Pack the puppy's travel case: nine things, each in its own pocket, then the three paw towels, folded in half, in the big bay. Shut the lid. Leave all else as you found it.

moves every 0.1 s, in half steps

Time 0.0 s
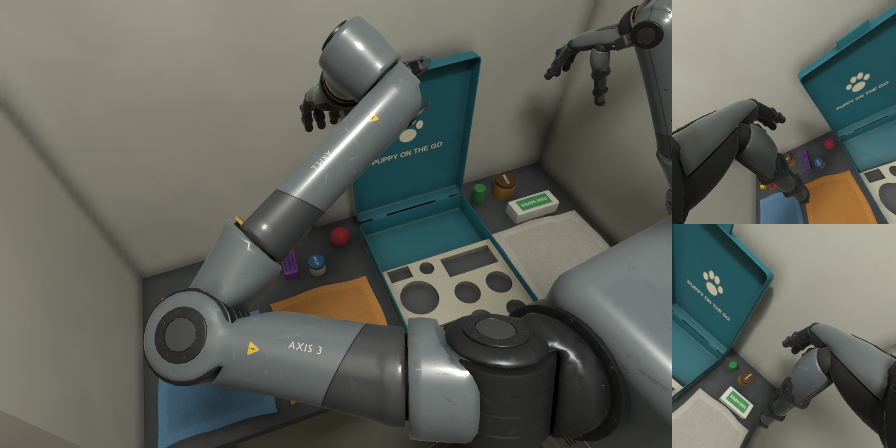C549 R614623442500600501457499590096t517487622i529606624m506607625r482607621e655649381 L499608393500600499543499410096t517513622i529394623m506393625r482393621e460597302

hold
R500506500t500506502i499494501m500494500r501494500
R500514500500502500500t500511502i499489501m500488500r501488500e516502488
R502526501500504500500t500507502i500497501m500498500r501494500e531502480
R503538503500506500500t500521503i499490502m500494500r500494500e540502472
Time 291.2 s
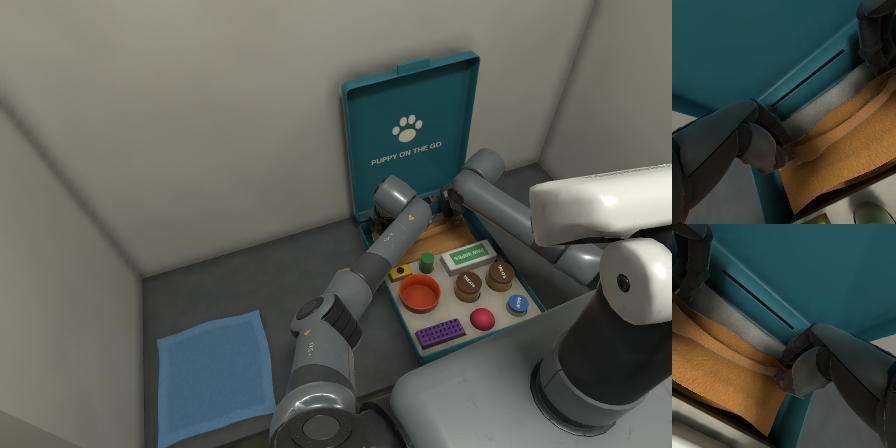C549 R564714438508597476471526592005t518538622i525560624m506559624r487542558e616667351 L522715424507597476529475408004t518462623i525441624m506442624r487458558e487652330

Rt499493501i500503500m500503500r500498507 Lt498507501i500496500m500495501r500502507
Rt499493501m500503500r500500506 Lt498507501m500496501r500501505
Rt499494501i500502500m500502500r500501504 Lt499506501i500497501m500497501r500499503
Rt499493500i500504500m500504500 Lt500505500i500496500m500496500
Rt500497500i500503500m500503500 Lr500500501
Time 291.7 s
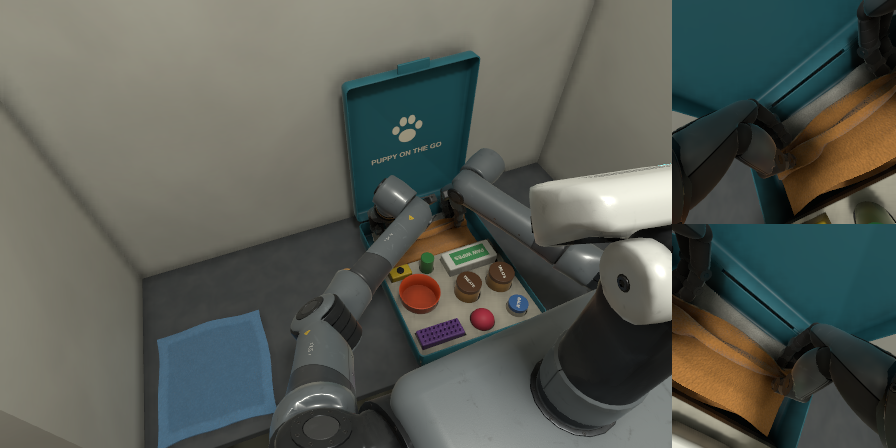C549 R564714438508597476471526592020t517528624i525564624m506564624r487540567e616667351 L522715424507597476529475408019t517471624i525436625m506436625r487460566e487652330

hold
Rt500499500i500502500m500502500
Rt500499500i500502500 Lt500502500i500498500m500498500
hold
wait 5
R500494500 L500494500
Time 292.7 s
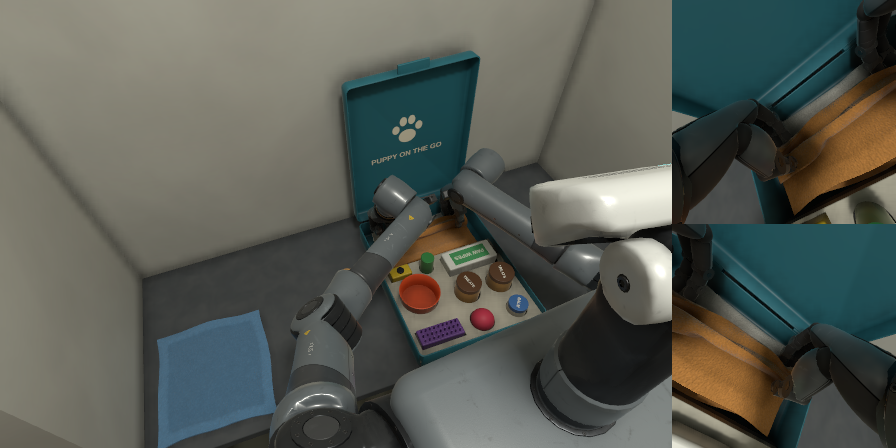C549 R564714438508597476471526592025t517526623i525568625m506568624r487540567e616667351 L522714424507597476529475408026t517474623i525432624m506432625r487460567e487652330

R500488500 L501488498
R500480500 L499480498
R501476498502500501500 L498474499502502501500
R501468498503500503500 L500468500
R501464496503500503500 L503464497504500501500e479496500
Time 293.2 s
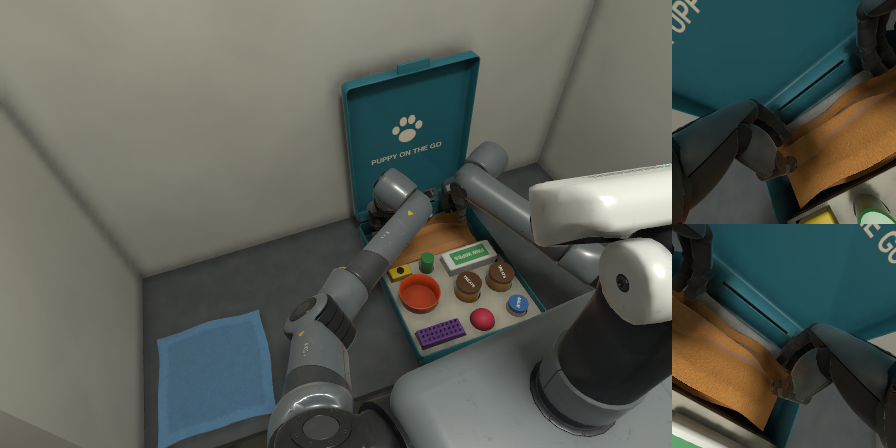C549 R564707437507597477471524593025t517526623i525568625m506568624r487540567e617667351 L522708423507597477529476407026t517474623i525432624m506432625r487460567e485652330

R503460490506500502500 L503458490508500502500
R505460485510500503500 L503458484510500503500
R506462479511500503500 L504462478511500503500
R507466477511500503500 L507466477511500503500
R506472479510500503500 L506474481510500503500
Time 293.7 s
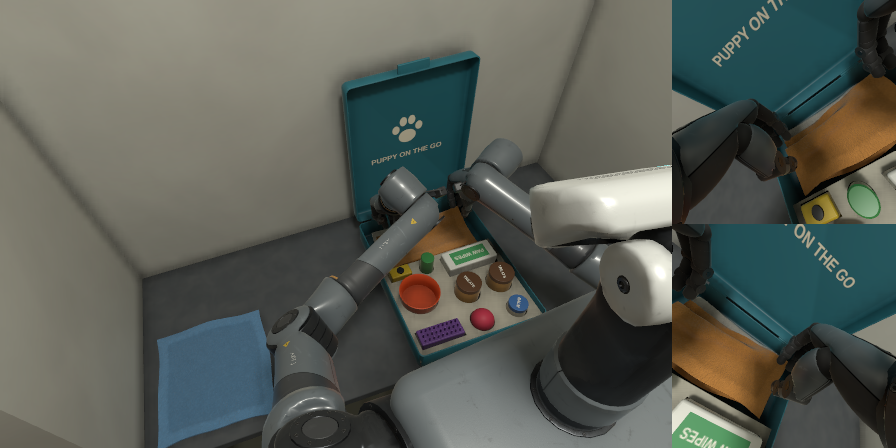C549 R565697433504599487470514594025t517526623i525568625m506568624r487540567e622668346 L524698419504599487529486405026t517474623i525432624m506432625r487460567e477654327

R505478483508500502500e522500482 L505478485508500502500
R503484489506500502500 L503484489506500502500
R502490492504500501500 L504488493504500501500
R501494496 L501494496
hold
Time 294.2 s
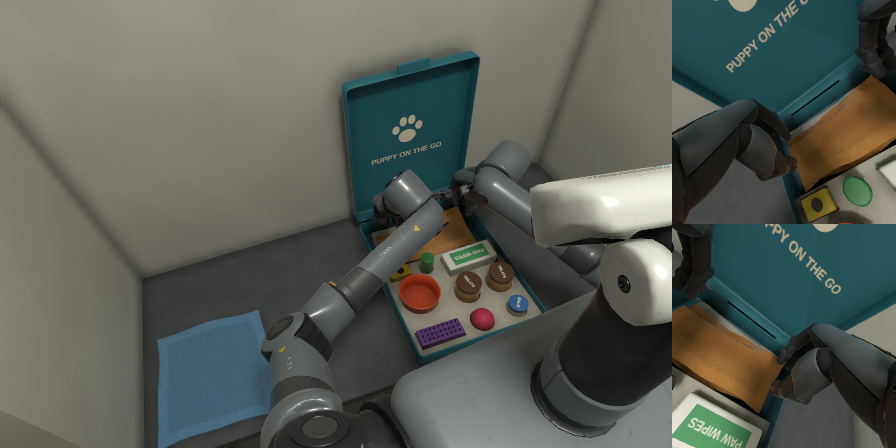C549 R566694430503600491470509595025t517526623i525568625m506568624r487540567e626668343 L525694416503600491529491405026t517474623i525432624m506432625r487460567e475656325

R500500500500500500500
hold
Li500499500
Lt515495500i501489501m500495502r500500501
Lt540476492i503464498m500472504r500501515
Lt550456477i506442485m500441496r499474547
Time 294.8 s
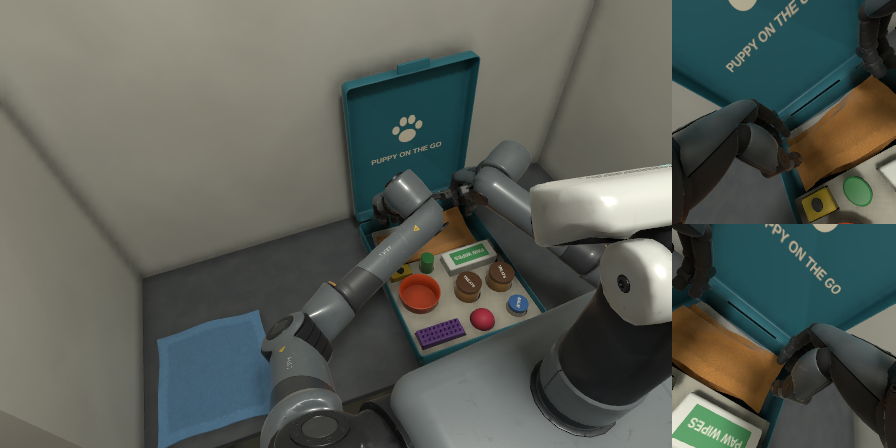C549 R566694431503600491470509595025t517526623i525568625m506568624r487540567e626668343 L524694416503600491529490405031t534469623i527418626m506424627r487461570e475656325

Lt536443462i506444475m500429480r494424546
Lt502442457i504463476r492403517
Lt488462471i502482485r493424487
Lt491486490i501495496m500490491
Lt495499501i500502503m500503503
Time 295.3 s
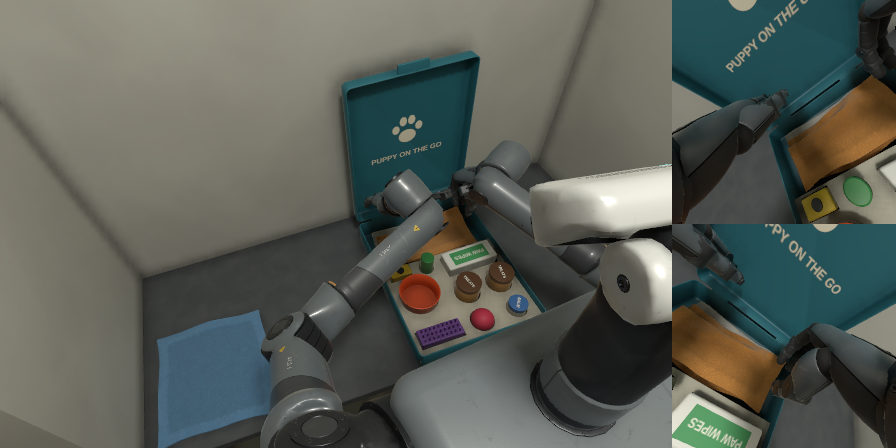C549 R566694431503600491470509595025t517526623i525568625m506568624r487540567e626668343 L525694416503600491529490405027t562399575i533359599m506352607r479362603e475656325

Lt496508510i499510509m500550520r502520512
Lt488514515i498520516m500598500r507575513
Lt479518515i497524516m500596458r508599476
Lt480515509i498519511m500557442r505574443
Li499512506m500515461
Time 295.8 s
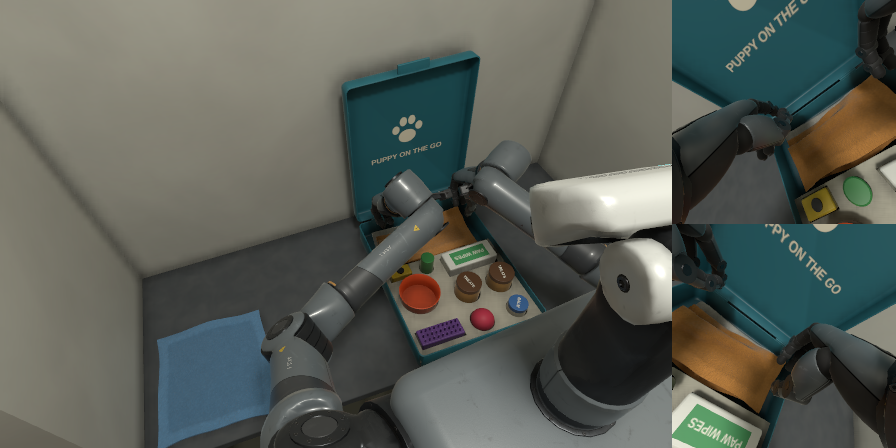C549 R566694431503600491470509595025t517526623i525568625m506568624r487540567e626668343 L525694416503600491529490405000t543417593i530385618m506459581r487460586e475656325

Lt495505502
Lt497503502m500500494r500499493
L500502500t498501501m500499495
L500506500t498501500r500500499
L501512498498500499500t499500499
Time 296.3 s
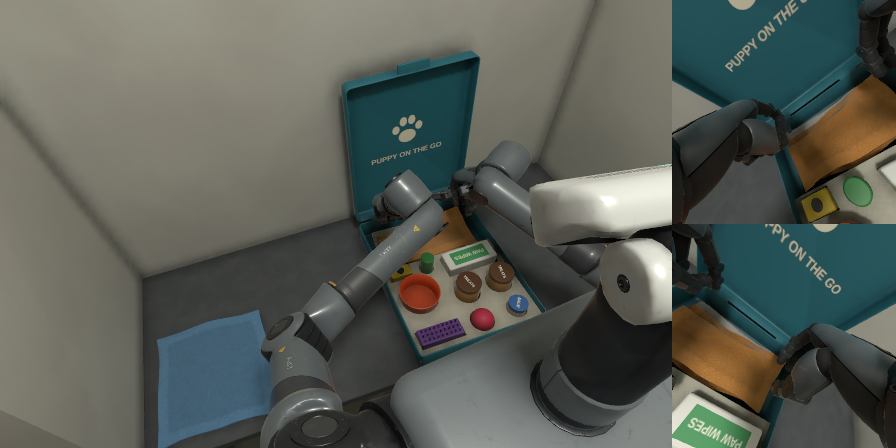C549 R566694431503600491470509595025t517526623i525568625m506568624r487540567e626668343 L524695416503600491529490405000t536423595i529390621m506460565r487462559e475656325

L501518498
L501524498496500499500
L501532496494500500500
L501534496494500500500
L501532496494500498500
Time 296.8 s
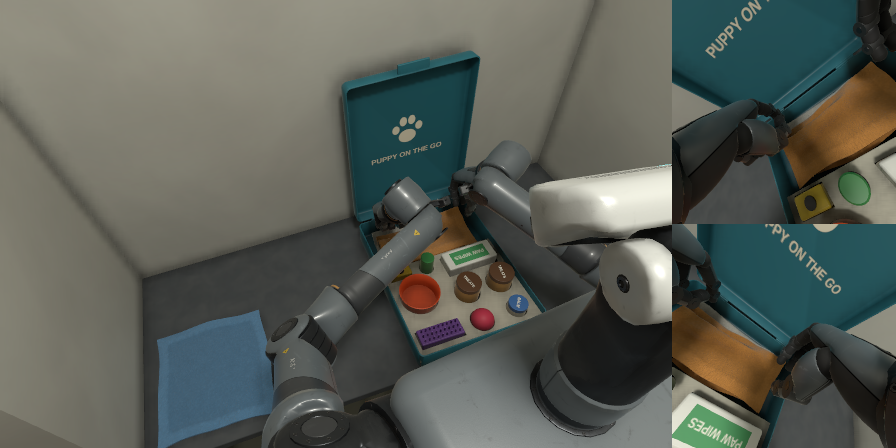C549 R566694431503600491470509595025t517526623i525568625m506568624r487540567e626668343 L525702415503599487530486405000t535423594i529390621m506460564r487462559e477657324

L499526498
R500500500 L499520498496500499500
L501514498
L500508500
hold
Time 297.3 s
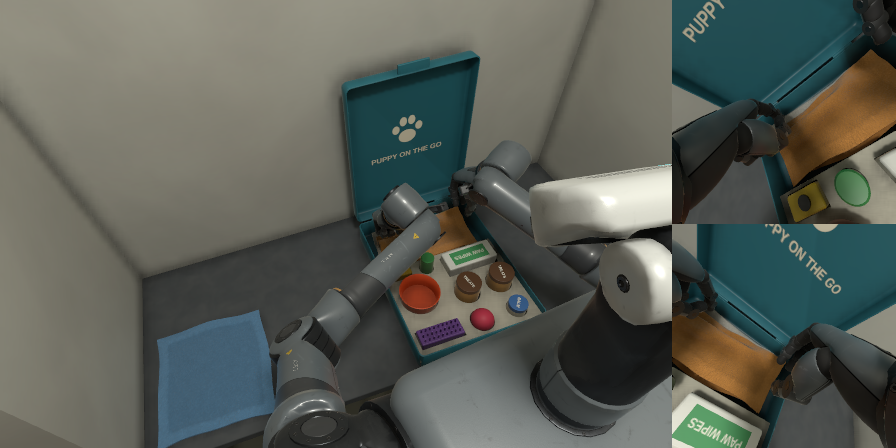C549 R566694431503600491470509595025t517526623i525568625m506568624r487540567e626668343 L525707415504599484529483406000t535423594i529390621m506460564r487462559e478658324

hold
hold
L500502500
L500504500
L500508500
L500510500
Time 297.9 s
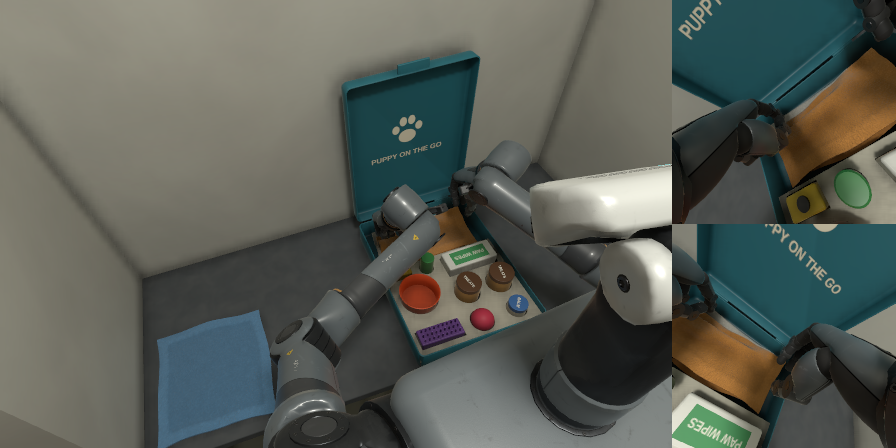C549 R566694431503600491470509595025t517526623i525568625m506568624r487540567e626668343 L525708415505599484529483406000t535423594i529390621m506460564r487462559e478658323

L500512500
L500512500
L500512500
L500512500
L501512498
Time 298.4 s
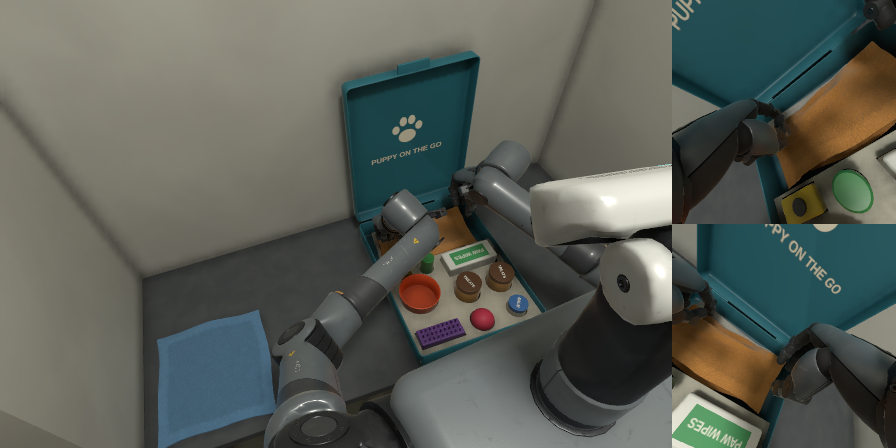C549 R566694431503600491470509595025t517526623i525568625m506568624r487540567e626668343 L525712415505599484529483406000t535423594i529390621m506460564r487462559e479659323

L501510498
L500510500500498500500
L500512500
L500512500
L500512500
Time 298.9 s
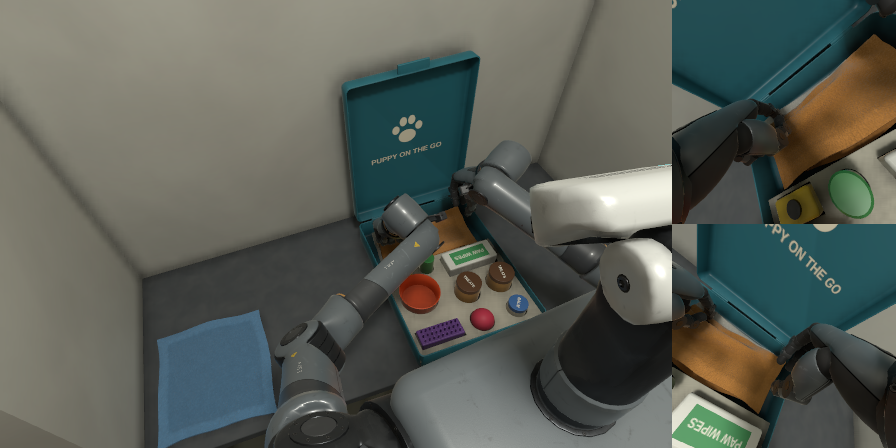C549 R566694431503600491470509595025t517526623i525568625m506568624r487540567e626668343 L525715415505599484530483406000t535423594i529390621m506460564r487462559e480659323

L498512499
L498510499
L500508500499500498500
L500508500
L500504500500500500500
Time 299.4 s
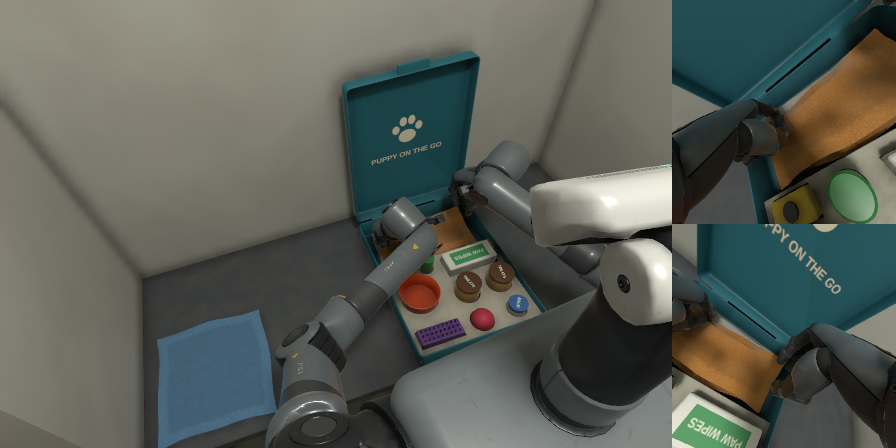C549 R566694431503600491470509595025t517526623i525568625m506568624r487540567e626668343 L525717415506598483530482406000t535423594i530390621m506460564r487462559e480660322

L500500500500500500500
hold
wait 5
L499500502
L499500504
L498500506i500499500
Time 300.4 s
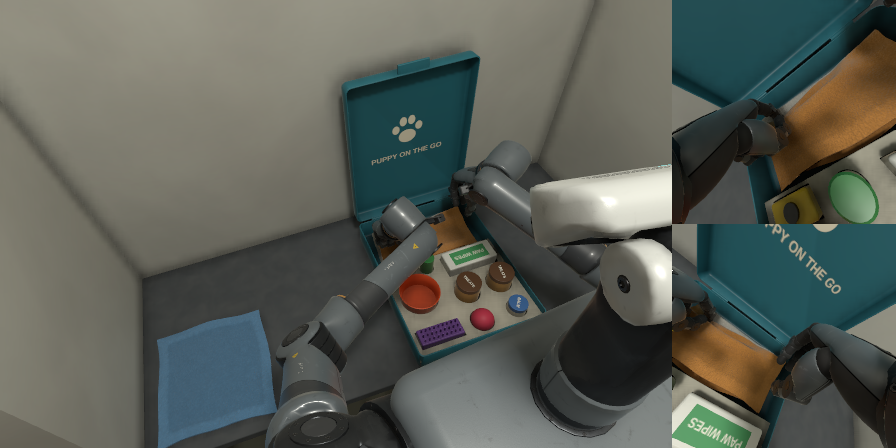C549 R566694431503600491470509595025t517526623i525568625m506568624r487540567e626668343 L524717415506598484530483406000t535423594i529391621m506460564r487462559e480660323

L498500508499500502500i500499499
L498500508
L498500506
L498500506
L498500508
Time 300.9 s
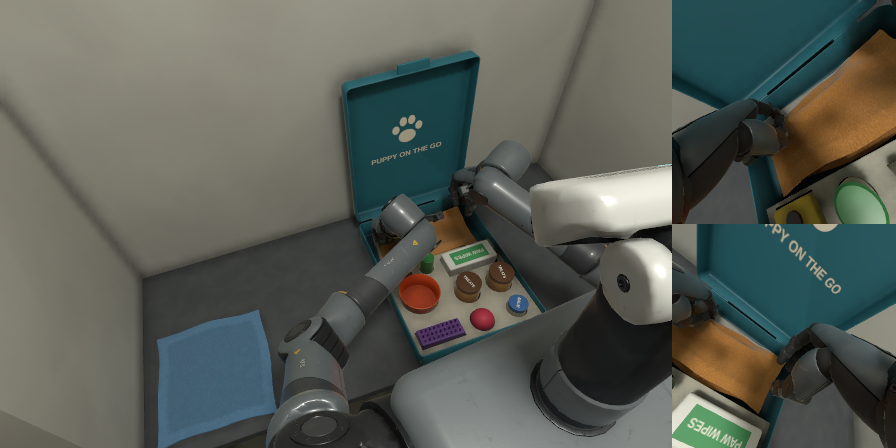C549 R566694431503600491470509595025t517526623i525568625m506568624r487540567e626668343 L524717417505598483530483406000t535423594i530390620m506460564r487462559e481659324

L498500508i500500501
L498500508
L498500506
L498500506
hold
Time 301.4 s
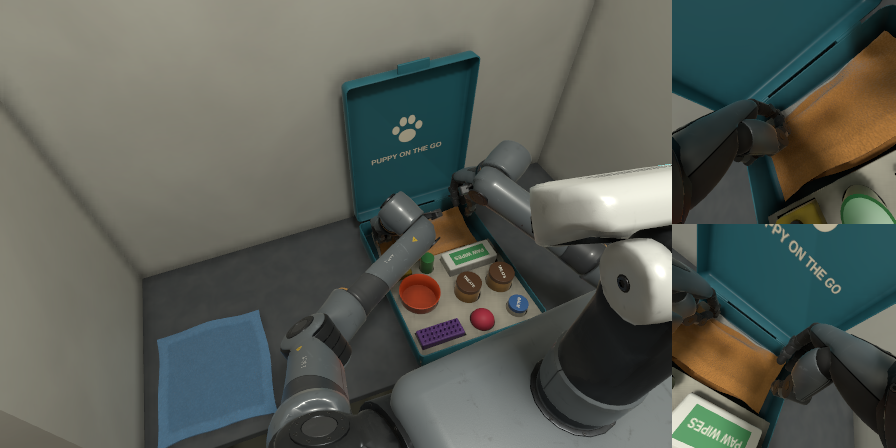C549 R566694431503600491470509595025t517526623i525568625m506568624r487540567e626668343 L523717419505598483530483406000t535423594i530390621m506460564r487462559e482658325

hold
hold
R501498496t500495500i500504500m500505500 L501494498
R502498492t500490500i501510500m500510500 L501486498500502500500
R503496489502500501500t500485500i501515500m500515500 L500478500
R503496484t500486500i501514500m500514500 L501472498
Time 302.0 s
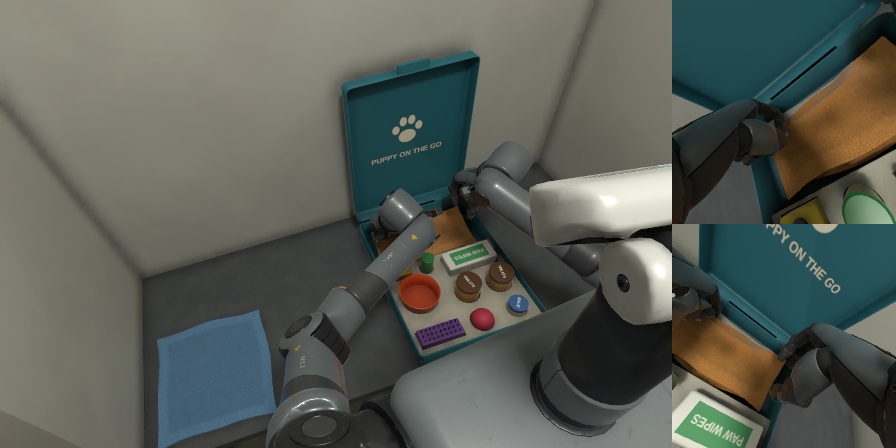C549 R567694429503600492470509595044t517517624i526577625m506577625r487540567e627668342 L523714419505598483529483406000t535423594i530390621m506460564r487462559e481657325

R503494482502500501500 L501466496
R504492478502500501500 L502460494
R506492473502500501500 L503452489504500501500
R507490471504500501500 L506446481510500503500
R507490469504500501500 L506446475511500503500
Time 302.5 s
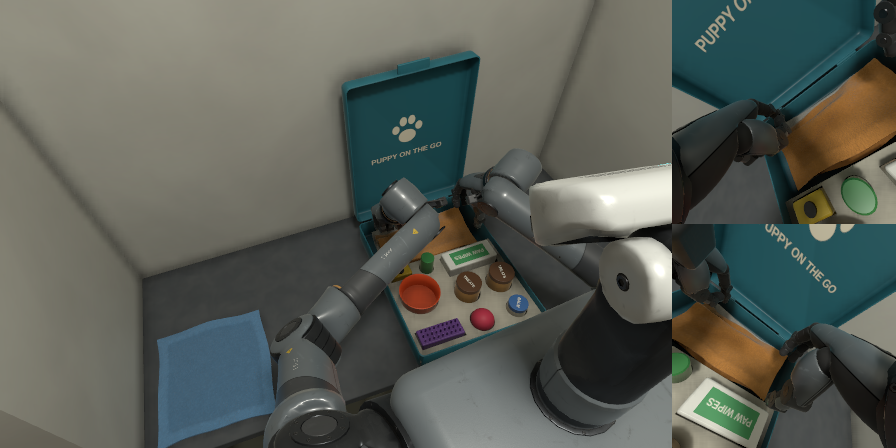C549 R568692423502600494470506595061t516508624i527586625m506586624r487540567e630669336 L524703416504599487529486405000t535423594i530390621m506460564r487462559e477658324

R508490467 L507450469511500503500e475506486
R508490467502500501500 L509458463509500505500e475508484
R507490469504500501500 L511464457507500504500e472502489
R507490469504500501500 L512472452506500502500e466496490
R507490469 L509476450504500501500e470500487
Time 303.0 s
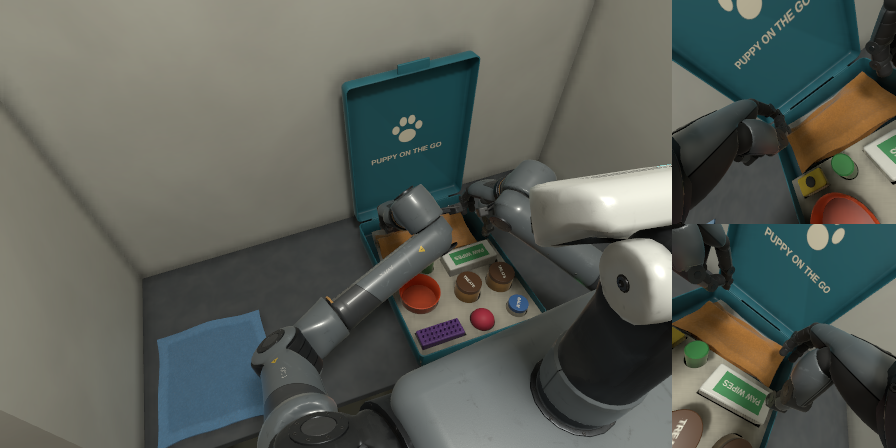C549 R570689414501600498470503595062t516508624i527586625m506586624r487540567e634670328 L527692406501600496530496405000t535423594i530390621m506460564r487462559e470659320

R506492473502500501500 L508482452504500501500
R505492476504500501500 L508486459
R504494480 L508488467502500501500
R505496485 L506490473501500502500
R503496489 L504492478501500502500
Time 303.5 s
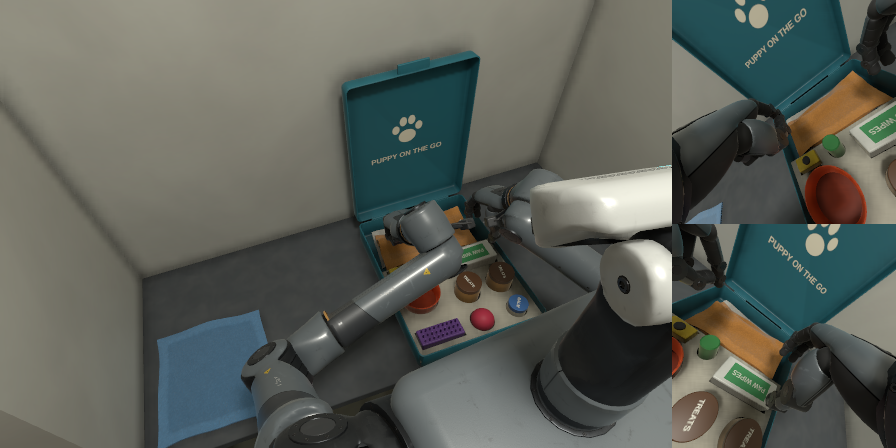C549 R572687408500600500470500595062t516508624i527586625m506586624r487540567e637670323 L529688395500600499530499405000t535423594i530390621m506460564r487462559e467661316

R502498492500500500500 L502494486
R501500496
L501500498
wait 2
Lt500502503m500500501
Lt499516516i500501501m500501513
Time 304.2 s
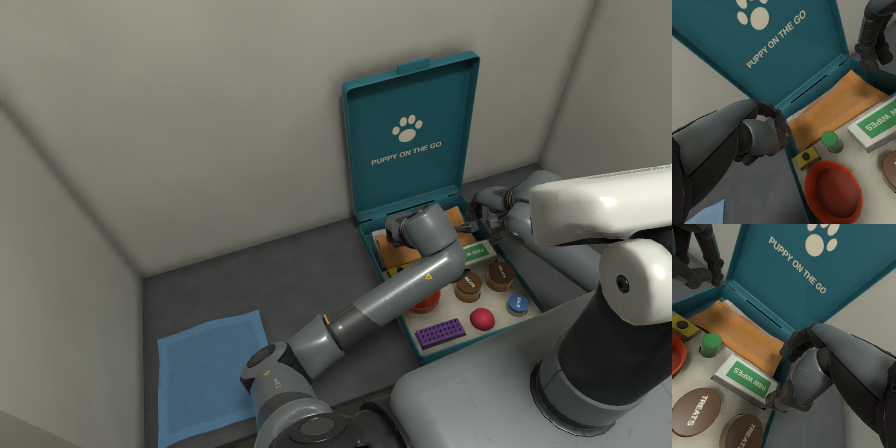C549 R572687407500600500470500595062t516508624i527586625m506586624r487540567e637670322 L529687393500600500530500405000t535423595i530390621m506460565r487462559e466662315

Lt493547530i500503501m500489540r500499502
Lt486573526i500504502m500458555r500499504
Lt485571513m500435545r500499505
Lt488549499m500444520r500499505
Lt493524496m500471502r500498504
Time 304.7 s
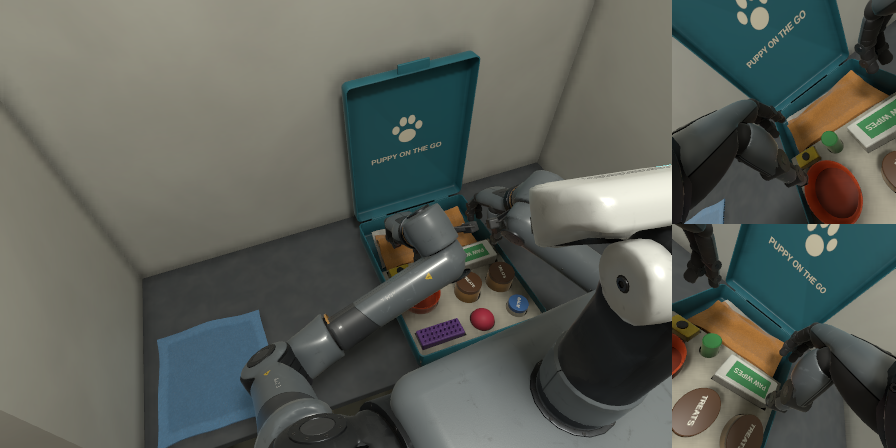C549 R572687407500600500470500595062t516508624i527586625m506586624r487540567e637670322 L529687393500600500530500405088t520503625i529393623m506404626r487461565e466662315

Lt497510497m500489498
Lm500496500
hold
B500500504
B500500515
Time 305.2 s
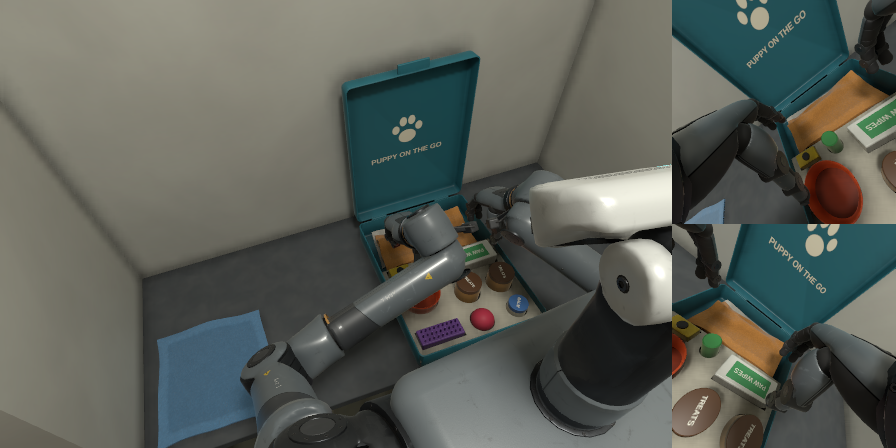C549 R572687407500600500470500595062t516508624i527586625m506586624r487540567e637670322 L529687393500600500530500405096t517513622i529394623m506393625r487460567e466662315

B500500533
R496500499 L496500499 B500500551
B500500562
R494498498 B500500565
R498498499500498500500 B500500562
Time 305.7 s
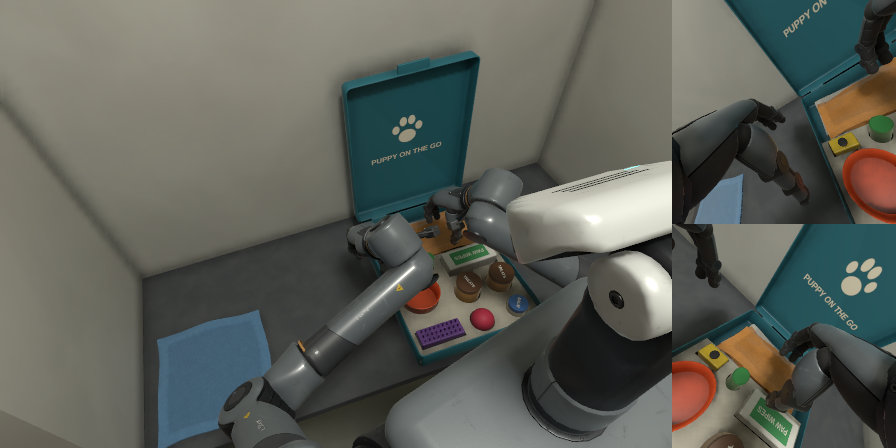C549 R546687408500600500453500588062t516508624i527586625m506586624r487540567e626670337 L506687387500600500547500412096t517513622i529394623m506393625r487460567e459662299

B500500554
B500500541
B500500524
R502500501 L502500501
R504500501 L504500501
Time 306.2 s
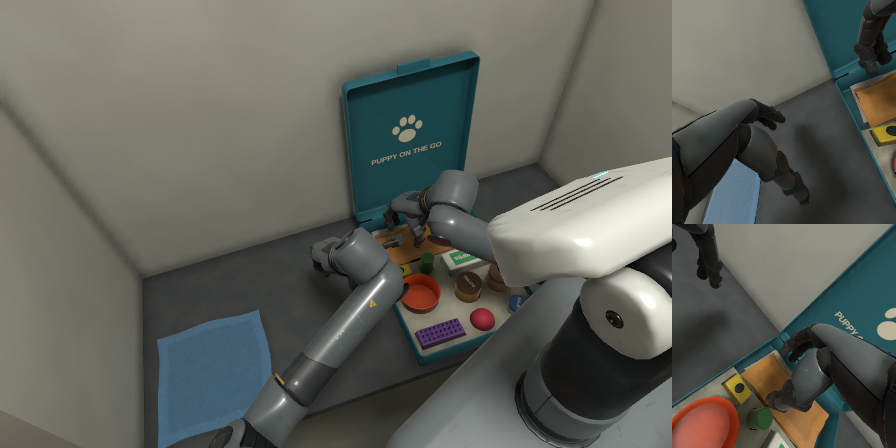C549 R528687406500600500441500581062t516508624i527586625m506586624r487540567e617670347 L491687380500600500558500419096t517513622i529394623m506393625r487460567e457662286

hold
hold
R500500500500502500500
hold
hold
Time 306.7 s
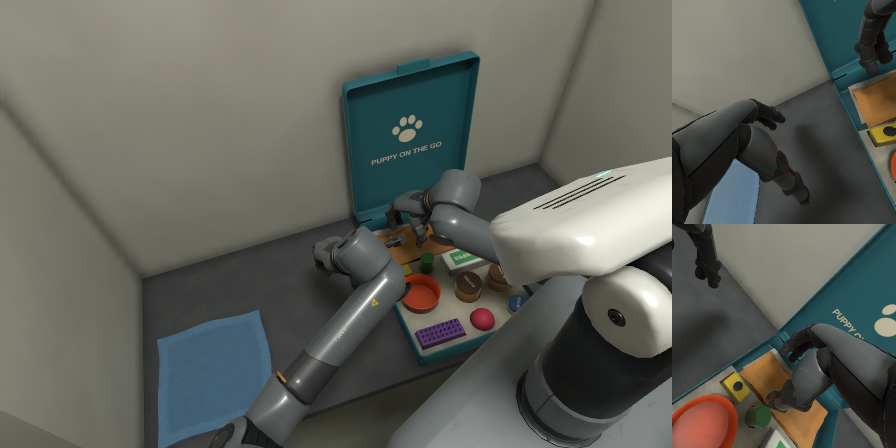C549 R529687407500600500442500581062t516508624i527586625m506586624r487540567e617670346 L492687380500600500558500418096t517513622i529394623m506393625r487460567e457662287

hold
hold
hold
L494500500
L479502500497502497500e497504491
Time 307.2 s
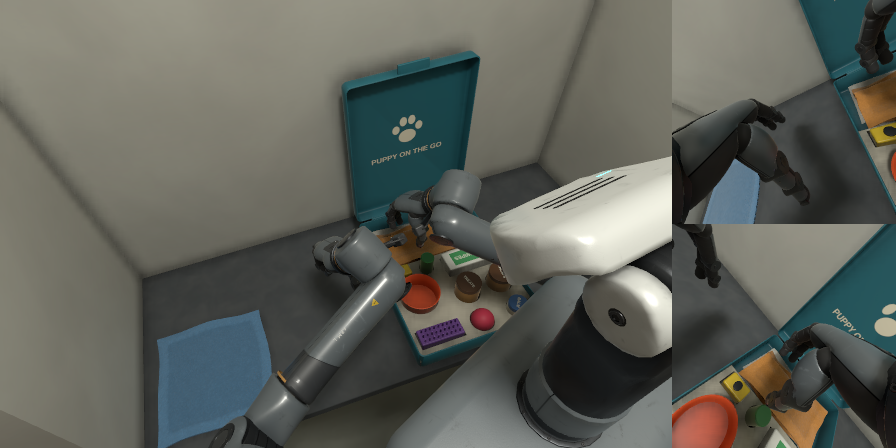C549 R529687407500600500442500581062t516508624i527586625m506586624r487540567e617670346 L492687380500600500558500418096t517513622i529394623m506393625r487460567e457662287

L457506498493506494500e496510480
L433508495492510493500e495516467
L407510489492512491500e492518458
L385514480492514491500e491518447
L367516469494516492500e491520439
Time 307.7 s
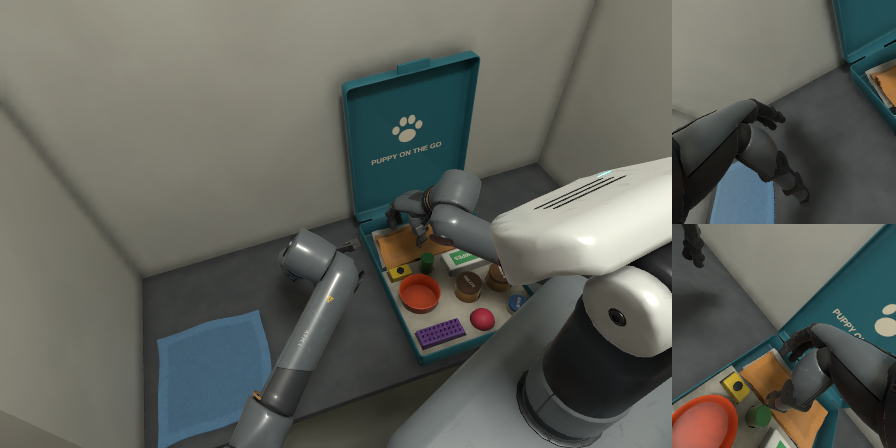C549 R529687407500600500442500581062t516508624i527586625m506586624r487540567e617670346 L471689378507599492549490414096t517513622i529394623m506393625r487460567e455666277

L352518456500518494500e491520431
L341518440503518497500e493518427
L339516425505516504500e495514425
L344514414508514509500e497510426
L355510411507512511500e500506431
